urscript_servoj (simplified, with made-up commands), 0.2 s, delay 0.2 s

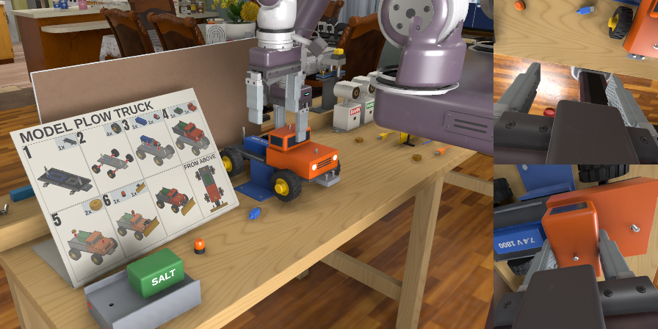R joints -32 51 18 83 0 29 122, 432 48 946, -1 0 -100, -100 0 1, 57. L joints 10 -5 43 118 1 23 -10, 315 233 1071, 1 0 -100, 0 -100 0, 92. Torso joints 844. Base. Camera -259 852 1329, 66 -63 -40, -69 -72 -2
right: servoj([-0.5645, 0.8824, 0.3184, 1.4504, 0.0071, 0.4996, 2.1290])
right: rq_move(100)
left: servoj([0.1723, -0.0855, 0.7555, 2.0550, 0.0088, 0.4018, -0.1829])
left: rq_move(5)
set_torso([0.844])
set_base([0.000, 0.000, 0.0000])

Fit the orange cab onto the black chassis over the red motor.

right: servoj([-0.5656, 0.8756, 0.3235, 1.4589, 0.0092, 0.4855, 2.1280])
right: rq_move(59)
set_base([0.000, 0.000, 0.0002])
